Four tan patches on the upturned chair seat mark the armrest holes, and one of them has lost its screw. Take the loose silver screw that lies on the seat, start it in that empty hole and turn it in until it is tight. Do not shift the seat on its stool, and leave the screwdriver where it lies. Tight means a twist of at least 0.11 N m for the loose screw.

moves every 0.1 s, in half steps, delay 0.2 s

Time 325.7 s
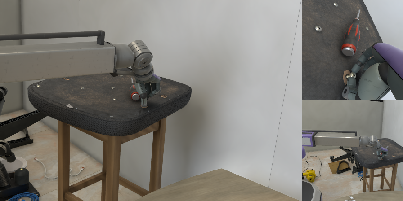C520 R510644623518598498511500599000t517534604i519560604m507536586r491532578l482532570e480593581

R499498498503548508500i501493496l502499496
R499500496507578514500t501503499i501497499m500498496r500499496l502499496
R499502496509604518500t500501500i500499500m500498496r500499496l502500496
R498504497514620517500m500499496r500499496l501500497
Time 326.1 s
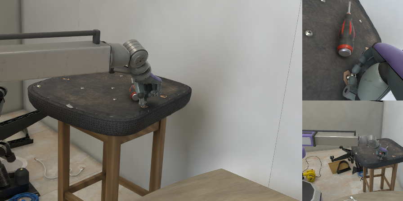C520 R509644623511599495541500591000t518537601i519556601m507534582r491531575l483531566e475593583

R497504495519626514500m500499496r500499496l500500498
R497506495523628509500t501500501i500500501m500500498r500499496
R495506496523628506500r500500498l500500501
R495506496524628501500m500501501l500500502
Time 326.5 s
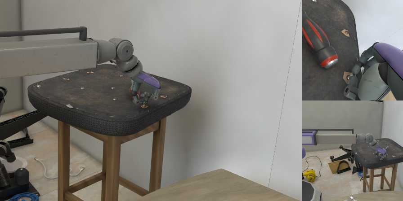C520 R508644623499600504595500532000t517537602i519557601m507533578r491529571l483531562e465593592

R494506499522618497500
R496504498514578496500m500500502l500501503
R499506498505536497500
Rt501502500i500497500m500500501r500500499
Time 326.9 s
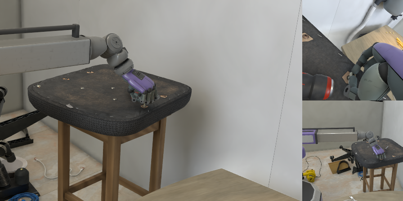C520 R508644623509598518590500457000t518537602i520557602m507534579r491530571l483531563e459594604

hold
Rr500500499
R500506500498498501500t500501500i500499500r500500499l500500501
R500506500499494503500t500500499i500501500r500500499l500500499
R502504499498488504500t500499500r500500499l500500499
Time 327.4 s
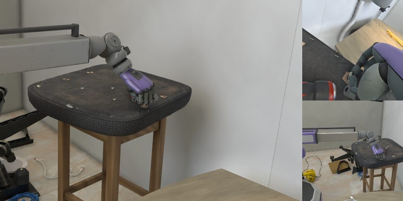C520 R508644623510598518589499455000t518538603i519557602m507534580r492530572l482531564e459595605

R502504499497482502500t500498500i500501500r500500499l501500500
R502502499492464503500t500498501i500502501r500500501l500500501
R502502499488436503500t500498501r500500501
R502502499482410502500t500496502i499504502
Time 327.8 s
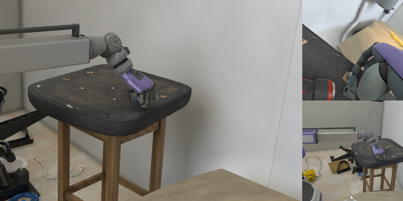C520 R508644623507598517593499464000t518537602i519557601m507534580r492530571l482531563e460594603

R503500498478390500500t500496501i499504502r500500499
R503498501477376494500t500497500
R503494501479372490500t500500499
R503494501481372486500m500501502r500500502l501500502
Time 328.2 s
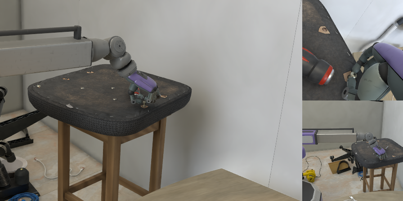C520 R508645623499600505597500524000t518532604i519562603m507534580r492530572l482531564e465593592

R503494501485372481500t500501500m500501503r500501503l500501502
R501494502491384479500m499501505l500501502
R500494500495400482500i500500501m499501504r500501503l500501502
R500496500499432488500r500500503l500501505
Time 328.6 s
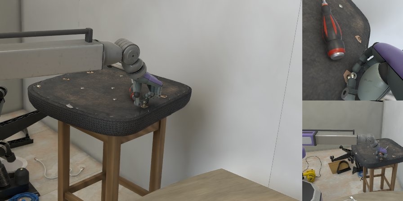C520 R509644623512599495537500593001t518533603i519563604m507535583r492531574l482532566e476593583

R500496500501466494500m500501502
Rm500501502
R497498499500498500500t500500501
R499498498
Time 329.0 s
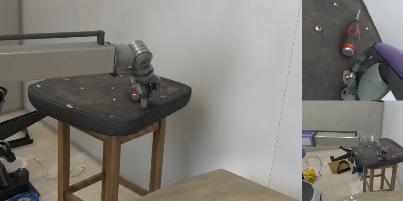C520 R510644623519598499508500600001t518533603i519563605m506535586r492531578l482533570e481593581

hold
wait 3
R496496498
hold
hold
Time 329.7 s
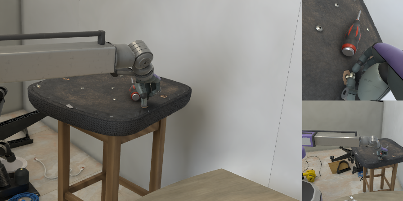C520 R510644623519598499508500600001t518533604i519563605m506536587r492531578l482533570e481593581

hold
Rt500502500i500498500
R499500498500502500500t499505500i500495499
R499500498500504500500
R499500498501506502500i500498499
R500500500499508503500t501502498i501496498m500500499r500500499l501500500
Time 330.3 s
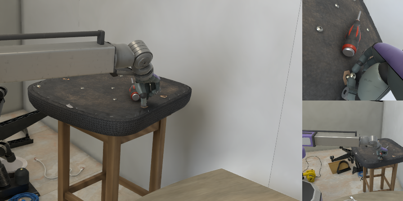C520 R509644623519598499509500600000t517535604i519560605m506536587r492531578l482533570e480593581

R500500500499514503500t502506495i502492495m500499496r500499496l501499497
R499500498501528504500t502510493i502489493m500498496l502499496
R499500496503546508500i502491495m500498496r500499496
R499502496507578514500t500508497m500498496r500499496l502499496
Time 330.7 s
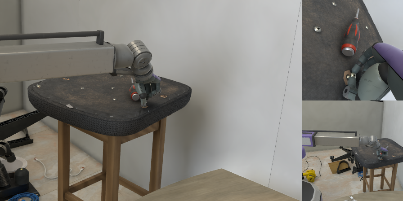C520 R509644623517599497516500599000t518536603i519558603m506535584r492530576l482532568e479593582

R499504496509606518500t500504500i500496499m500499496r500499496l501499496
R498504497514622517500t500501501i499498500m501499496r500499496
R498504494519626514500r500500497l500500499
R498506494523628509500m500501500l500501501
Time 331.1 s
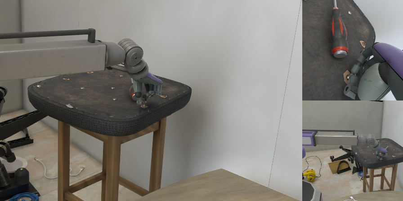C520 R509644623504600496566500575000t517539602i520556602m506533579r492529572l483531563e470593587

R496506493523628506500t501502500i501496499r500501499l500501502
R495506496524628501500
R495506496522618497500
R497506495514580496500
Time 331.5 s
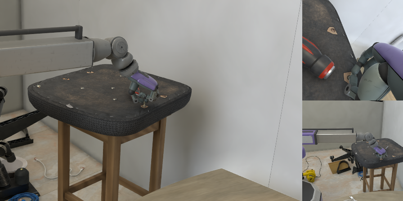C520 R508644623500599511600500500000t517539602i520556602m507534579r492530571l483531563e461593598

R498506497505536497500m500500501r499500500
hold
R499506496500502500500
hold
